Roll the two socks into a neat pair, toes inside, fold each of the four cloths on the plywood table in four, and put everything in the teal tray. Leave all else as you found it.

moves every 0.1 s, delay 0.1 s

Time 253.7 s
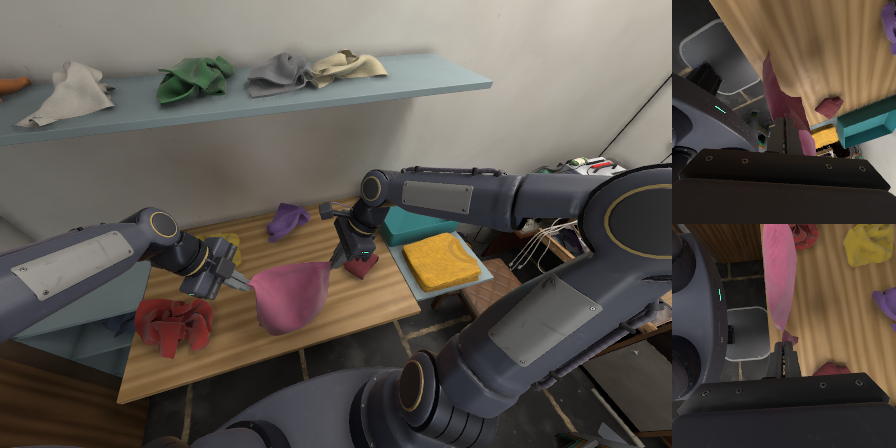C547 R497623331459591488472500596002e572538288 L448623317540591512512482598002e422532241

R502499500 L498499498493484498500
L498499499493484498500
R502500499 L499500499494485498500
L499499499496491499500
hold
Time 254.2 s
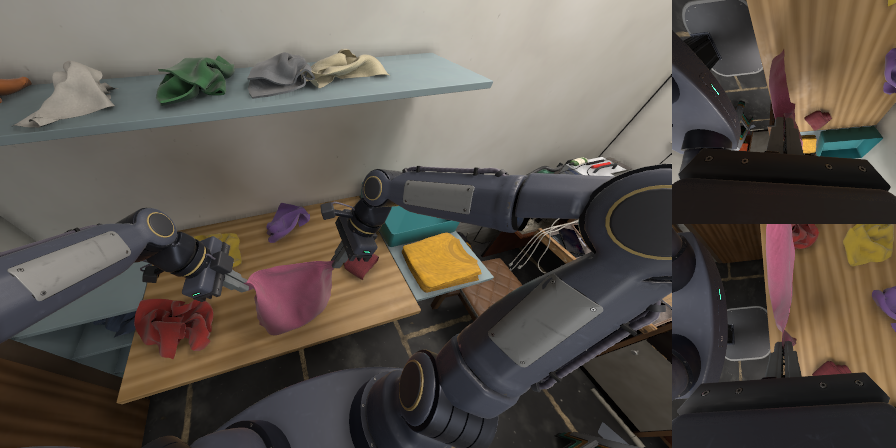C547 R498623332459591488472500596002e572538287 L448624316540591512484494598002e422532241

L500499499500499500500
hold
hold
hold
hold
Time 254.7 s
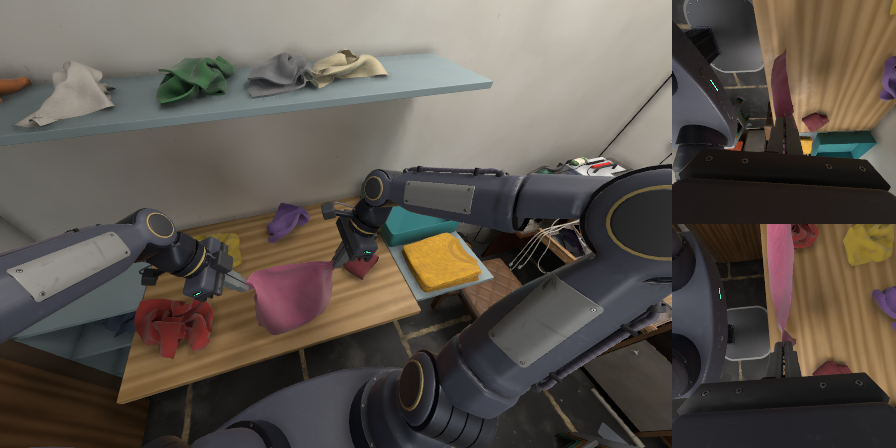C547 R498623332459591488472500596002e572538287 L447623316540591513482494598002e422532240

hold
R501499500
hold
hold
hold
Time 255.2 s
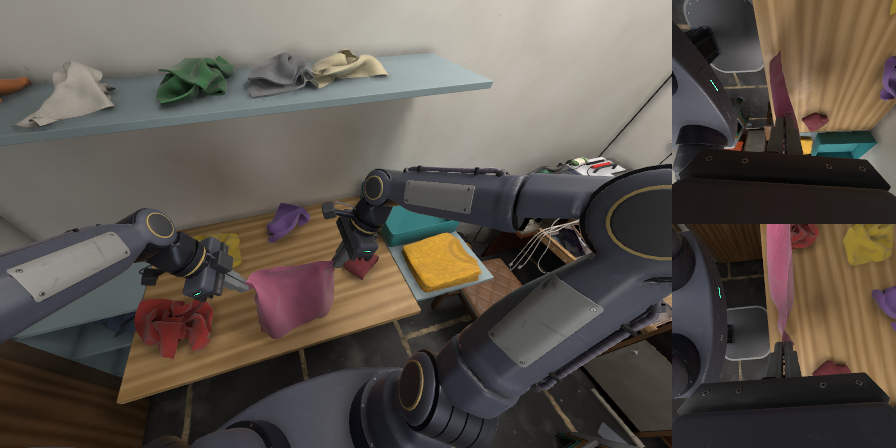C547 R498623332459591488472500596002e572538287 L447623316540591513482494598002e422532240

hold
R501500499 L499500498497494499500
R502500499 L499500498494488498500
L499500499496490499500
hold
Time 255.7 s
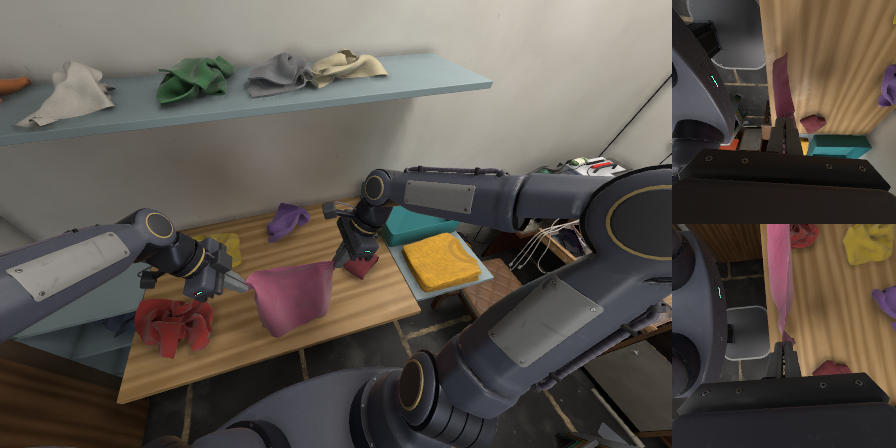C547 R499623332459591488472500596002e572538287 L447623316541591512474499597002e422532241

L500499499
hold
hold
hold
hold
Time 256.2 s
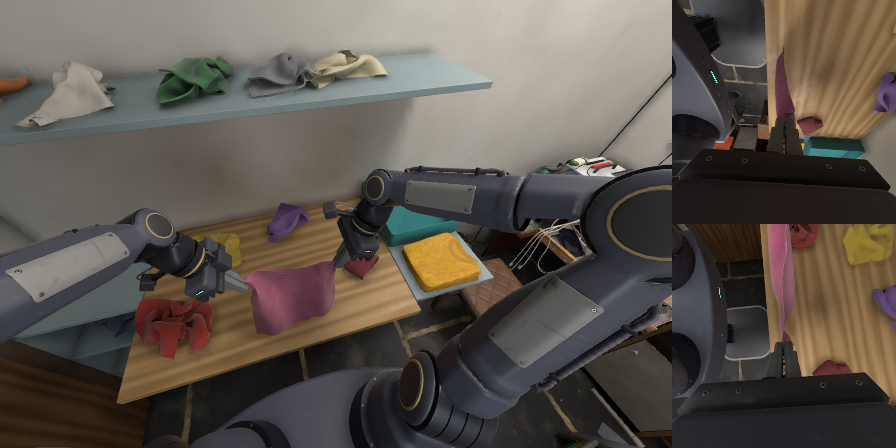C547 R499623332459591488472500596002e572538287 L447623316540591513471500596002e422532240

hold
hold
hold
hold
hold
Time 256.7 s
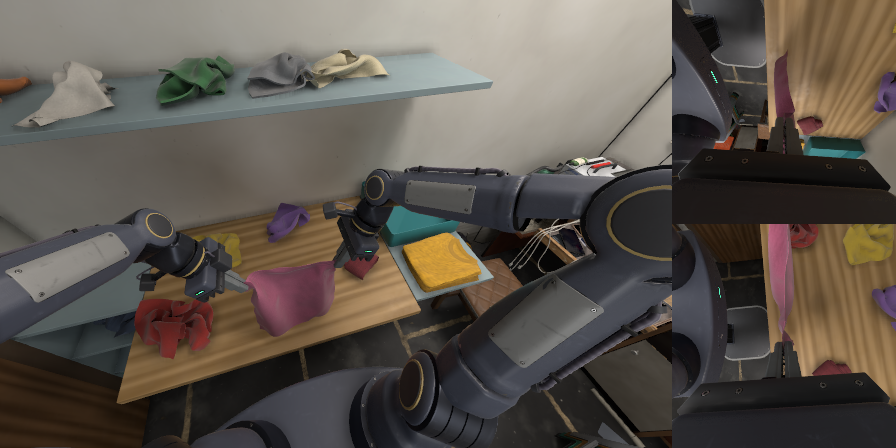C547 R499623332459591488472500596002e572538287 L447623316540591513471500596002e422532240

hold
hold
hold
hold
hold
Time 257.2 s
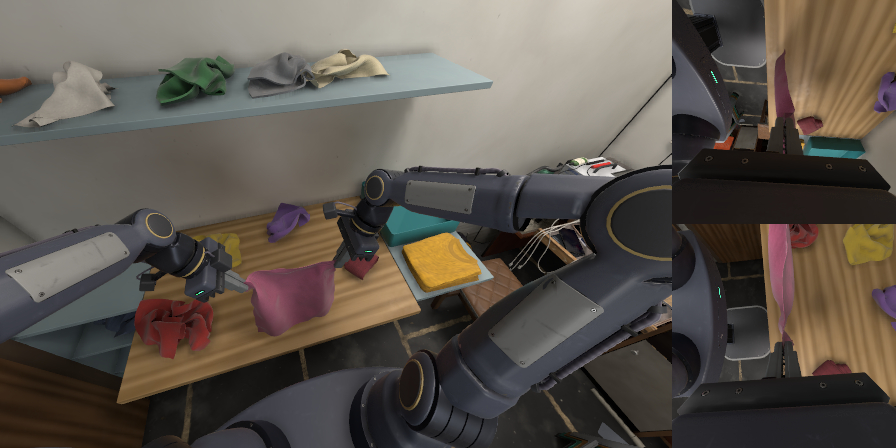C547 R499623332459591488472500596002e572538287 L447623316540591513471500596002e422532240

hold
R501499499502500495500 L499499498498500504500
R501499500503500490500 L498499498497500509500
R502499500503500488500 L498500499497500512500
R502500499503500489500 L499500499497500512500
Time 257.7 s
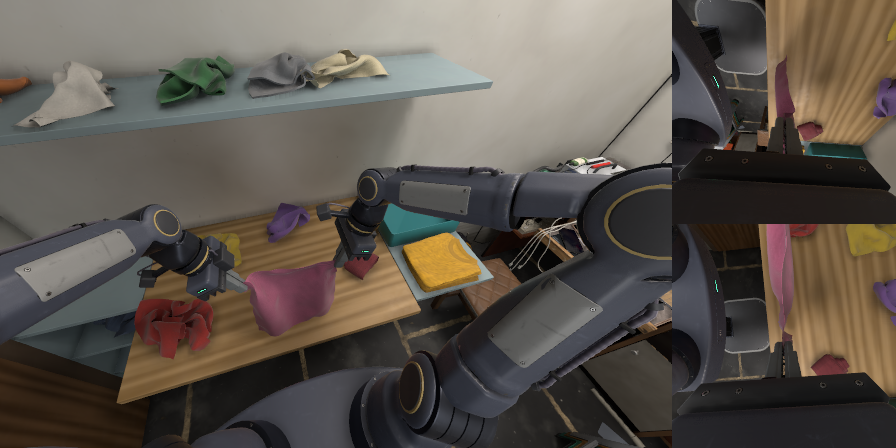C547 R499623332470595491472500596002e571538289 L446623316530595509471500596002e423532241

R502499499504500489500 L499499498497500511500
R502499499504500489500 L498499498497500510500
R501499499502500493500 L498500499498500507500
L500500499
hold
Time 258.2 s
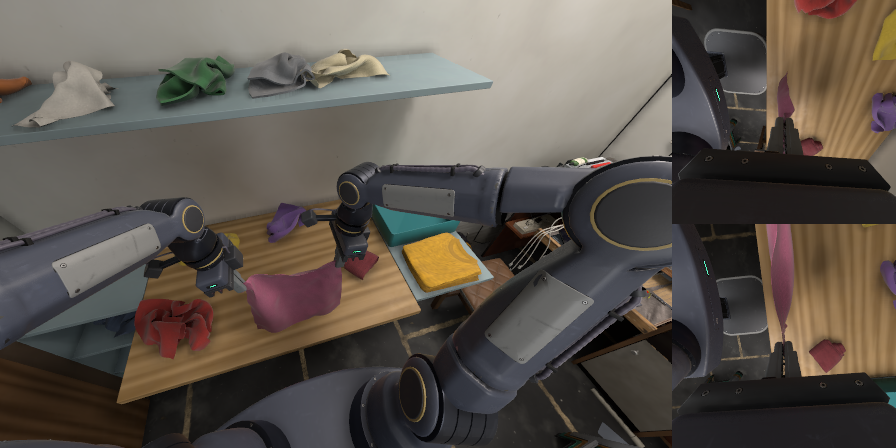C547 R500623332483599495472500596002e568538291 L446623316516599505471500596002e426531243

hold
hold
hold
hold
hold
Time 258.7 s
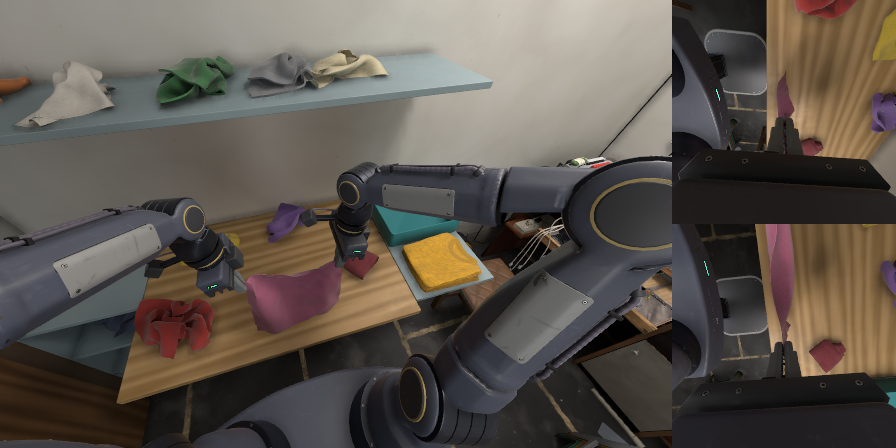C547 R500623332483598495472500596002e568538291 L446623316517598505471500596002e426531243

R501500499
R502500499 L498499498
R503499500
R503499500 L497500498
L497500498
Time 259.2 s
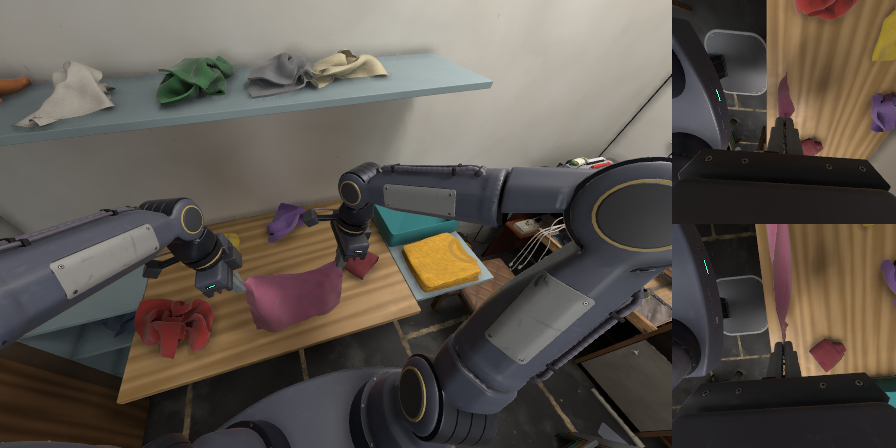C547 R501623333483598495472500596002e569538291 L445623316517598505471500596002e425531243

R502500499
R503499500 L498499498
R503499500 L497499498
R503499500 L497500498
R503500500 L498500498
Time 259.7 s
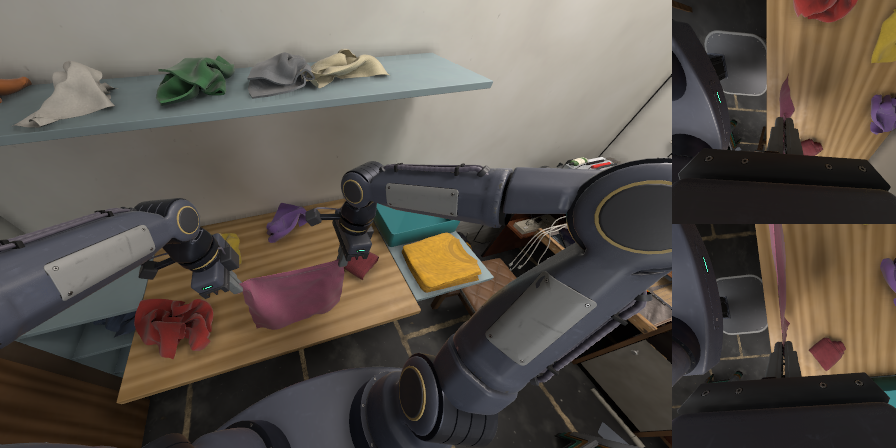C547 R502623333483598495472500596002e569538290 L444623315517598505471500596002e425532242

R503500500 L498499498
R503500499 L497499498
R500499499 L500499499
R499499499
hold
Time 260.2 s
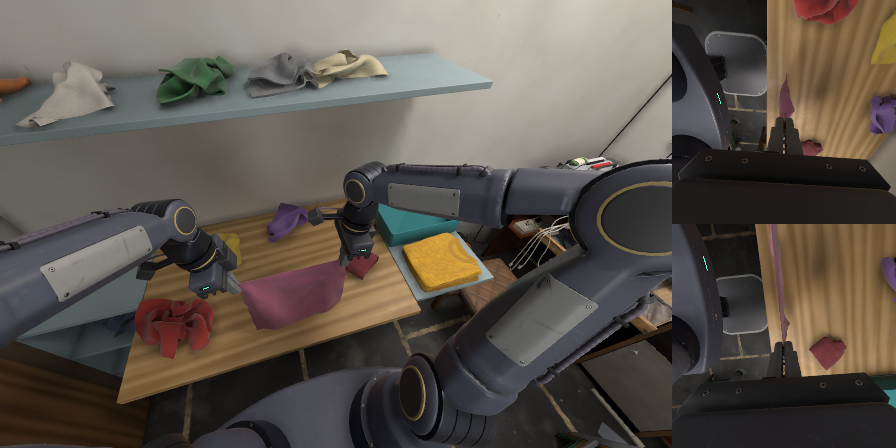C547 R502623333483598495472500596002e569538290 L443623315517598505471500596002e425532242

hold
hold
hold
hold
hold
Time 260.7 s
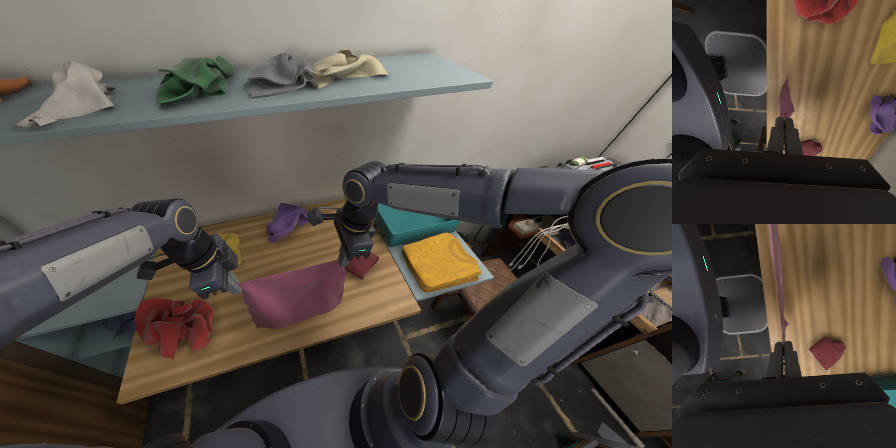C547 R502623333483598495472500596002e569538290 L443623315517598505471500596002e425532242

hold
hold
hold
hold
hold
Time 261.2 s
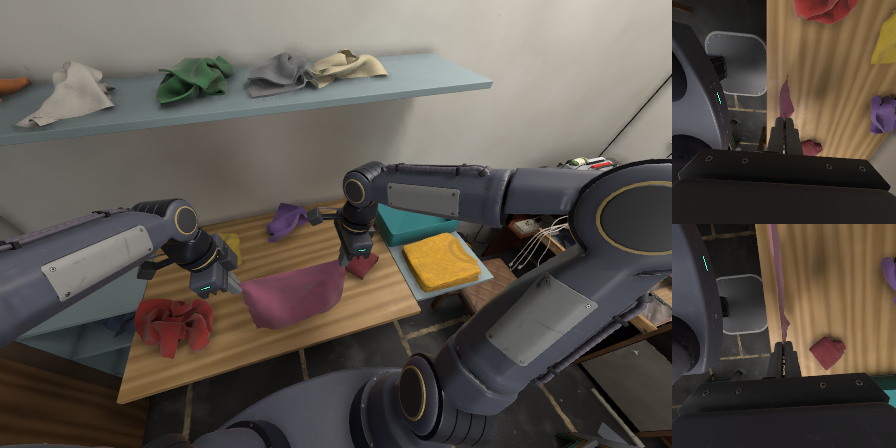C547 R502623333483598495472500596002e569538290 L443623315517598505471500596002e425532242

hold
hold
hold
hold
R504500486497500499500 L504500487497500499500
R507500473494499498500 L507500474494500498500
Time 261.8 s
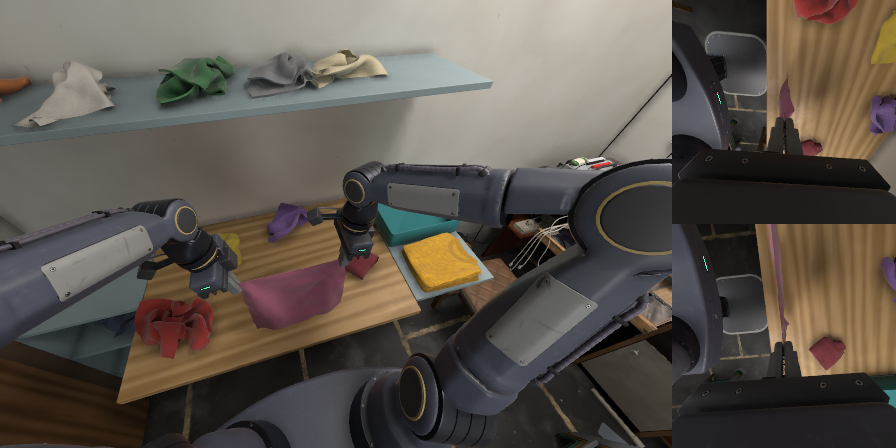C547 R503623333483598495472500596002e569538290 L443623315517598505471500596002e425532242

R508500467493499498500 L509500468493500498500
R507501470493500498500 L508501471493500498500
R507502474493500498500 L507502475493500498500
R506503478493500498500 L506503479493500498500
R505503482493500498500 L505503483493500498500
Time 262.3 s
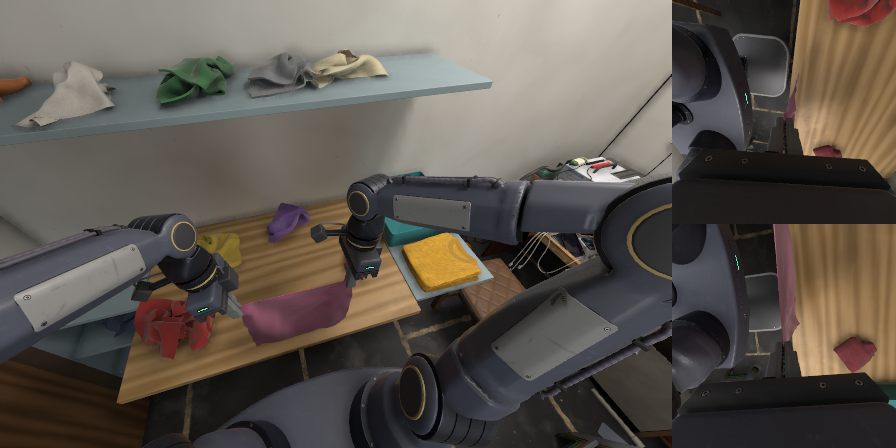C547 R507624317487597482471514595002e569536282 L448624300521597491472514595002e422532236

R504504486493500498500 L504504486493500498500
R503509490495500498500 L503509490495500499500
R502514493497499499500 L502514493497500499500
R501521494 L502522494498500499500
R501528494498500500500 L501528494
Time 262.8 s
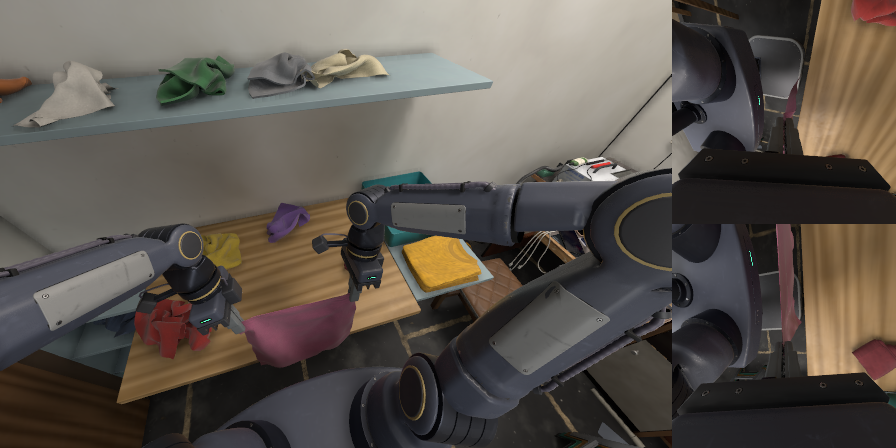C547 R508629313490596474471522593002e569536285 L449629295523596484472522593002e423532239

R501533495 L501533495499500500500
R501535496499500499500 L501535496498500500500
R501533498499500499500 L501533497
R501530499498500500500e499514531 L500530498499500499500
R499526501e499514528 L499525502
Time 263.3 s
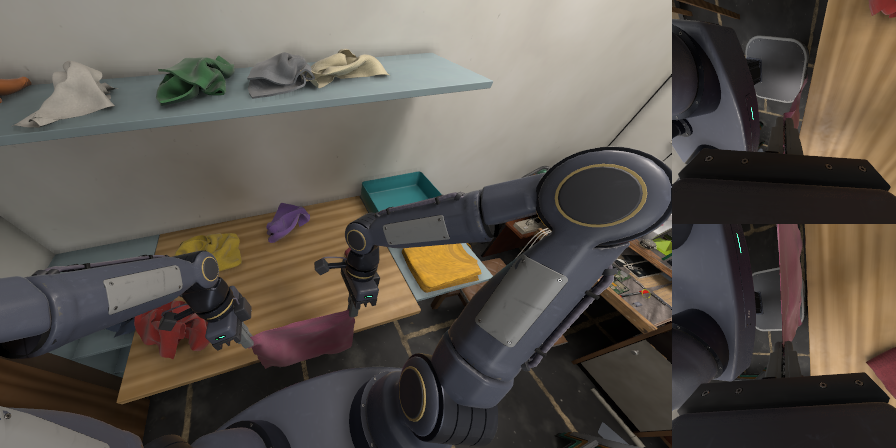C547 R509647311491595471472526592002e568541299 L450647293524595481472525593002e428532252

R498522506e497514525 L498523506
R496520512e495514525 L496520513
R495520518e494516526 L494520518
R494519523e493517526 L493519522
R493518525e492518525 L493518525
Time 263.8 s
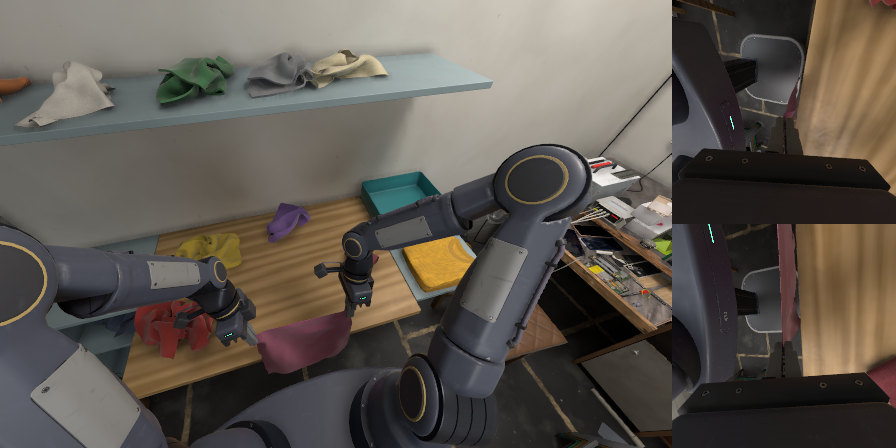C547 R507659317491595470472526592002e566549313 L448659300524595480472526592002e430536267

R492516525e492517524 L493516525
R493515524e492517521 L493515524
R493515524502500500500e492516519 L492515524501500501500
R493514524e493515516 L493514524502500501500
R492513525503500501500e493515515 L493513524
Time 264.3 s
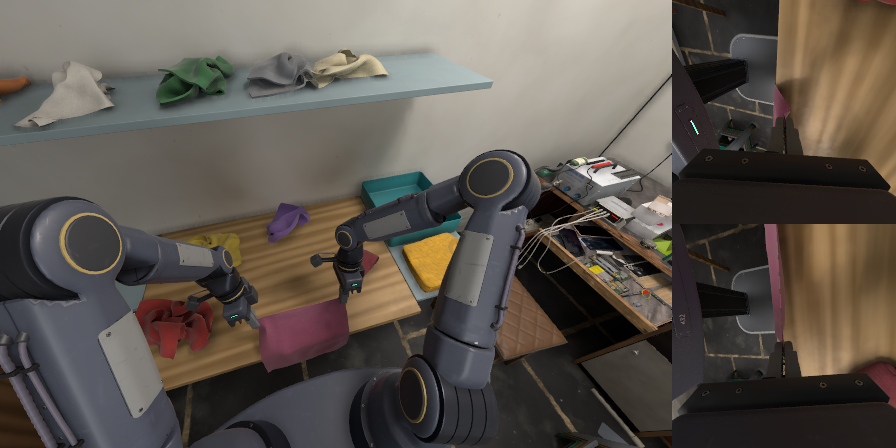C547 R502669332491595471472525593002e561559326 L443669314523595481472525593002e431546284

R492512525503500501500 L493512525503499500500
R492512526503500501500 L492512526503500501500
R492511527 L492512527503500501500
R492510527503500501500 L491511527502500501500
R492510527 L491510527503500501500
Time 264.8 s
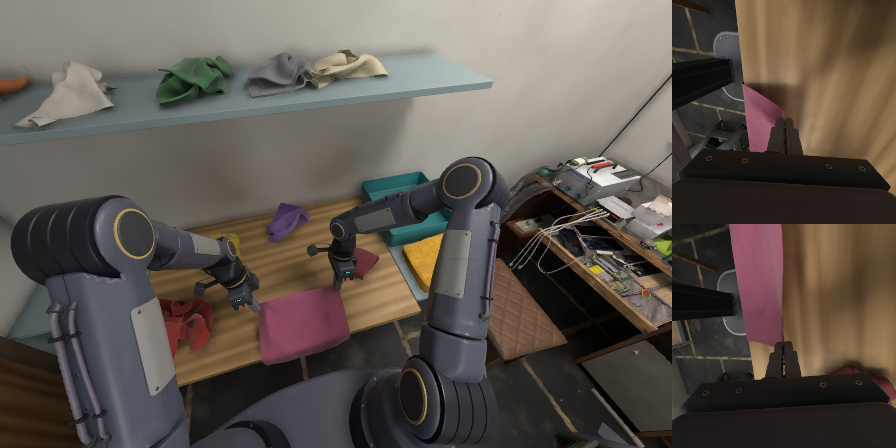C547 R498675346489596475471521593002e557567333 L439675329522596485472521594002e430554293

R492509527503500500500 L492509527
R492508526503500500500e493516511 L492508527503500500500
R492507526503500501500 L492507526503500500500
R493506526502501501500 L493506525503500501500
R492506527502501501500 L493506526
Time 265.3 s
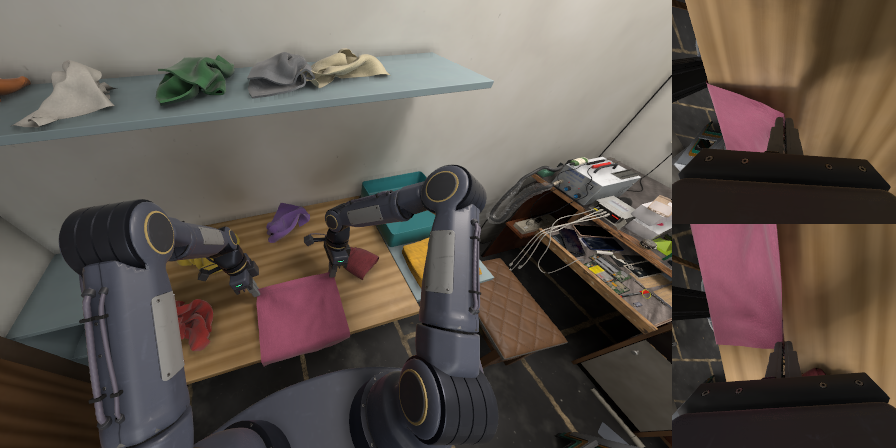C547 R494679359488597479471517594002e554573337 L435679342522597489472517594002e429560299

R492506526503500501500 L492506527502499501500
R492505525503500501500 L492505526503499501500
R492504526503500500500 L492504526503500501500
R492504526503500500500e491517508 L493504525503500500500
R492504526503500501500 L492504526503500500500
